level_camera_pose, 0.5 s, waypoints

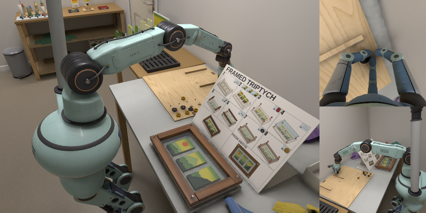R 393 652 1119, 34 92 20, 84 -20 -51, 12, tips 0 -13 146, 13 7 147, -12 7 146. Base. Camera 1478, 0 59 81, 100 1 0
R598663530534592520584480449012t500500500i500500500m500500500 B500500500

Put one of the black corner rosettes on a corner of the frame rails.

R571663514519598510586489450013t500496502i500501500m499500501
